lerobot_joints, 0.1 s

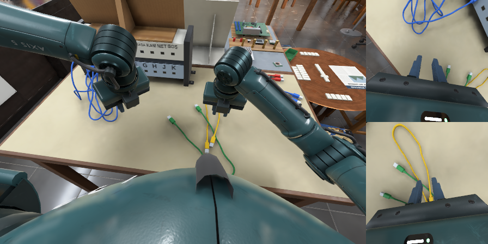R joints 52 15 -53 105 39 -115 68, 464 -63 72, 26 -6 -96, -12 -99 2, 25. L joints 116 45 -116 130 -99 87 -52, 392 211 138, 29 28 -92, 70 -71 1, 27. Torso joints 340. Base. Head 8 52. Camera 104 11 461, 61 9 -79, 14 -99 0
{"right_j1.pos": 51.9, "right_j2.pos": 15.3, "right_j3.pos": -53.5, "right_j4.pos": 105.0, "right_j5.pos": 39.1, "right_j6.pos": -115.1, "right_j7.pos": 67.6, "right_grip.pos": 23, "left_j1.pos": 116.4, "left_j2.pos": 44.7, "left_j3.pos": -115.8, "left_j4.pos": 130.4, "left_j5.pos": -99.2, "left_j6.pos": 87.2, "left_j7.pos": -52.1, "left_grip.pos": 25, "t1.pos": 340.2, "forward.pos": 0.0, "left.pos": 0.0, "turn_left.pos": 0.0, "pan.pos": 8.0, "tilt.pos": 52.1}

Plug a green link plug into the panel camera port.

{"right_j1.pos": 52.2, "right_j2.pos": 16.6, "right_j3.pos": -55.1, "right_j4.pos": 104.9, "right_j5.pos": 40.6, "right_j6.pos": -113.0, "right_j7.pos": 69.5, "right_grip.pos": 23, "left_j1.pos": 116.5, "left_j2.pos": 44.7, "left_j3.pos": -115.7, "left_j4.pos": 130.5, "left_j5.pos": -99.0, "left_j6.pos": 87.3, "left_j7.pos": -52.1, "left_grip.pos": 25, "t1.pos": 339.5, "forward.pos": 0.2, "left.pos": 0.3, "turn_left.pos": 0.0, "pan.pos": 8.0, "tilt.pos": 52.0}
